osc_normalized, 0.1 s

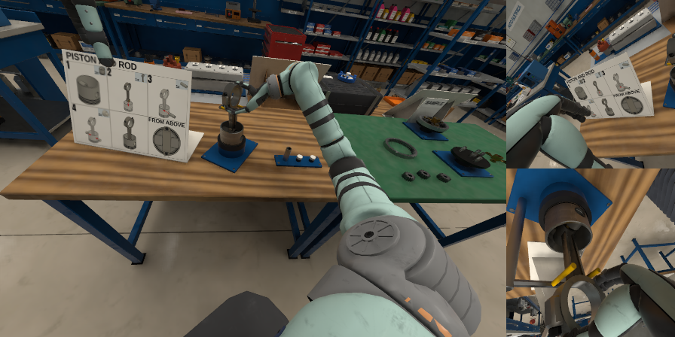R 600 -337 232, 90 43 -1, -31 63 -71, 64, tips 13 2 105, 18 80 105, 3 79 105. L 464 -59 397, 0 0 -100, -100 0 0, 81, tips 13 10 103, 18 -89 104, 3 -90 105. Base. Camera 161 -55 463, 50 -47 -72, -59 -80 11

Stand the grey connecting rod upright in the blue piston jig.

[-0.006, -0.004, -0.006, 0.016, -0.001, 0.000, -0.23, 0.000, 0.000, 0.000, 0.000, 0.000, 0.000, 0.000, 0.000, 0.000, 0.000, 0.000, 0.000, 0.000, 0.000, 0.000, -1.00, 0.000, 0.000, 0.000, 0.000, 0.000, 0.000, 0.000, 0.000, 0.000, 0.000, 0.000, 0.000]
